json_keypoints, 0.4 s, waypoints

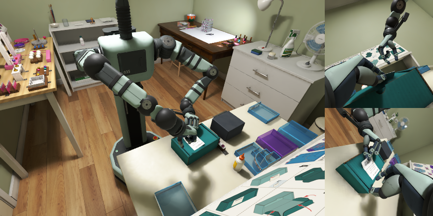R 579 73 117, 13 1 -99, -15 99 -1, 13, tips 12 21 105, 13 58 105, 5 36 62, -8 34 56. L 509 134 83, 74 -49 -45, -56 -9 -83, 0, tips 13 -33 104, 14 -42 105, 6 -36 58, -8 -34 51. Base. Camera 946 -196 670, -71 31 -63, 41 91 0
{"right": {"points": [563.2, 71.8, 236.3, 581.6, 56.6, 117.5, 576.5, 89.6, 117.2], "thumb": [12.4, 21.1, 104.8], "index": [12.8, 57.9, 105.4], "middle": [5.5, 36.2, 62.3], "ring": [-8.3, 34.0, 55.6]}, "left": {"points": [419.6, 193.3, 137.0, 503.3, 133.4, 74.5, 514.5, 135.1, 91.0], "thumb": [13.0, -33.2, 104.4], "index": [14.1, -42.4, 105.3], "middle": [5.6, -36.4, 57.9], "ring": [-8.5, -34.5, 51.4]}, "base": [0.0, 0.0, 0.000]}

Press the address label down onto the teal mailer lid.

{"right": {"points": [558.4, 91.3, 233.1, 576.8, 80.6, 113.9, 571.1, 113.3, 114.7], "thumb": [12.6, 21.8, 104.4], "index": [12.7, 57.3, 105.5], "middle": [5.5, 36.3, 61.9], "ring": [-8.3, 34.0, 55.1]}, "left": {"points": [417.6, 192.3, 140.4, 501.9, 133.1, 77.9, 513.0, 134.9, 94.4], "thumb": [14.4, -37.6, 102.8], "index": [14.3, -40.6, 104.6], "middle": [5.5, -36.4, 57.8], "ring": [-8.4, -34.5, 51.3]}}
